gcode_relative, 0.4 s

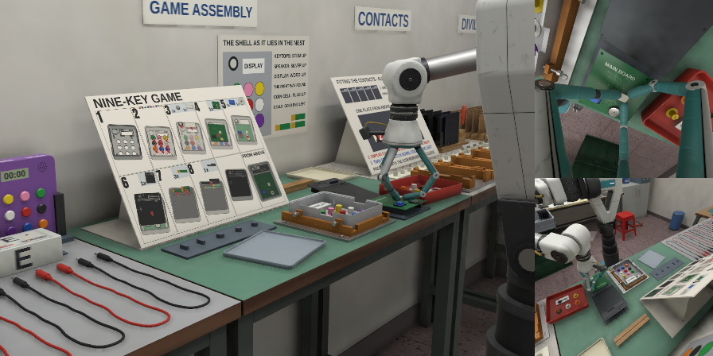R 408 -301 781, 0 0 -100, 1 -100 0, 13, tips 0 -12 167, 12 7 167, -11 7 167. Camera -253 887 1151, 65 -73 -22, -75 -67 1

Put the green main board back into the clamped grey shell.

G91 G1 X1.2 Y5.6 Z25.6 A0.0 B0.0 C0.0 S0.0
